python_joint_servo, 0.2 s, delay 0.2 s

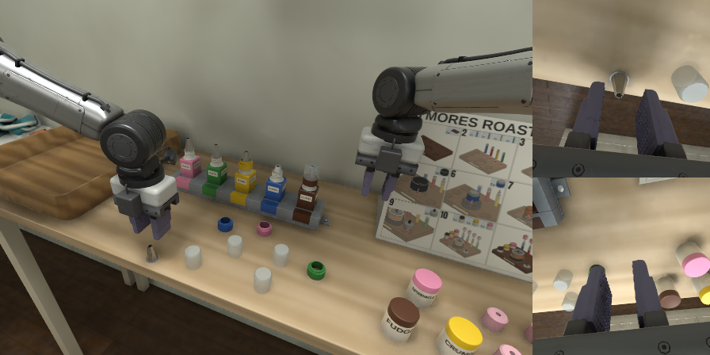R joints -34 37 -26 120 12 -73 40, 129 -263 157, 0 0 -100, -1 -100 0, 24. L joints -25 28 -67 99 -15 -65 76, -34 112 71, 0 0 -100, -1 -100 0, 32. Torso joints 727. Base. Camera -349 -199 422, 82 25 -51, 33 -94 6
right.servo_j([-0.598, 0.645, -0.449, 2.096, 0.217, -1.268, 0.692])
right.gripper.move(0.024)
left.servo_j([-0.440, 0.493, -1.175, 1.732, -0.256, -1.134, 1.318])
left.gripper.move(0.032)
torso.move(0.727)
base.move(0.000, 0.000, 0.000)

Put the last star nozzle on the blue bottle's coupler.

right.servo_j([-0.696, 0.775, -0.364, 2.050, 0.312, -1.104, 0.659])
left.servo_j([-0.460, 0.467, -1.178, 1.639, -0.297, -1.064, 1.352])
